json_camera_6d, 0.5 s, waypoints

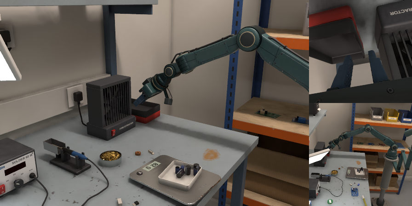R -63 -5 1273, -60 53 60, -54 28 -79, 30. Camera 491, 0 -95 -32
{"arm": {"position": [-0.063, -0.005, 1.273], "rotation": [0.587, 0.800, -0.124, -0.544, 0.276, -0.792], "gripper": 0.030}}

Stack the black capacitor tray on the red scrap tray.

{"arm": {"position": [-0.033, -0.050, 1.237], "rotation": [0.588, 0.799, -0.126, -0.545, 0.276, -0.792], "gripper": 0.056}}
